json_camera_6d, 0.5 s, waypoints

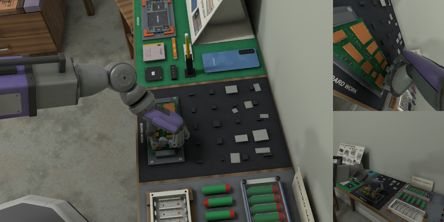R 5 94 1030, 0 90 44, 100 -1 2, 0, tips 17 34 104, 19 60 101, 7 36 86, -9 31 78, -18 32 70. Base. Camera 908, -10 -58 -81
{"arm": {"position": [0.005, 0.094, 1.030], "rotation": [-0.019, -0.444, 0.896, 1.000, -0.012, 0.016], "gripper": 0.000, "thumb": [0.017, 0.034, 0.104], "index": [0.019, 0.060, 0.101], "middle": [0.007, 0.036, 0.086], "ring": [-0.009, 0.031, 0.078], "little": [-0.018, 0.032, 0.070]}, "base": [0.000, 0.000, 0.000]}

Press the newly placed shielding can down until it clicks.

{"arm": {"position": [0.003, 0.086, 1.021], "rotation": [-0.026, -0.436, 0.899, 1.000, -0.005, 0.027], "gripper": 0.002, "thumb": [0.017, 0.034, 0.104], "index": [0.017, 0.065, 0.109], "middle": [0.007, 0.036, 0.086], "ring": [-0.009, 0.031, 0.078], "little": [-0.018, 0.032, 0.070]}, "base": [0.000, 0.000, 0.001]}
